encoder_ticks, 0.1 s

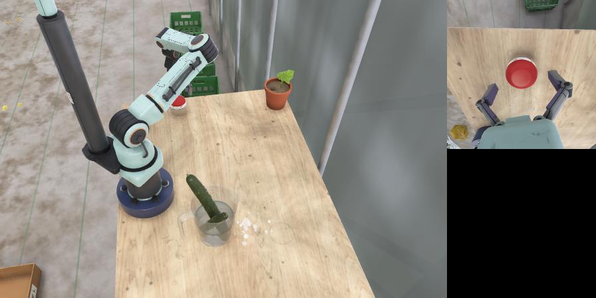R joints 12 69 72 99 69 18 116, 353 170 68, 0 0 -100, 88 -48 0, 90. Camera -386 -562 920, 55 39 -74, 58 -82 0
2183,2836,2869,3176,2834,2248,3370,90

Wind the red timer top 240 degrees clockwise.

2204,2751,2895,3205,2831,2326,3387,92
